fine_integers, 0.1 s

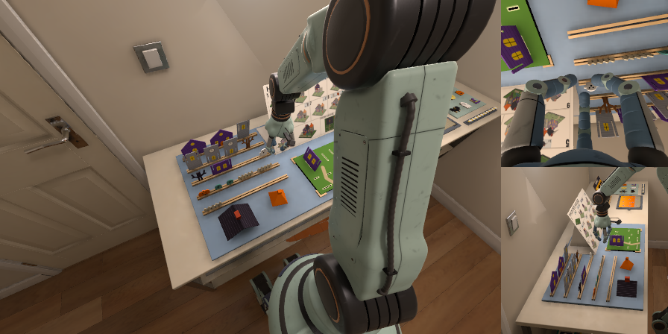R 421 -125 156, -1 -2 -100, 62 78 -2, 26, tips 0 -21 146, 18 10 147, -18 10 147. Base. Camera 37 178 709, 51 -26 -82, -45 -89 0
42106,-12545,15558,-10385,-29642,315,2556,0,-2138,14628,1770,1006,14674,-1785,1028,14661,0,0,0

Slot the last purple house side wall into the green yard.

43543,-8759,15048,-12804,-28686,166,2606,0,-2121,14623,1805,1016,14686,-1718,1038,14624,0,1,0
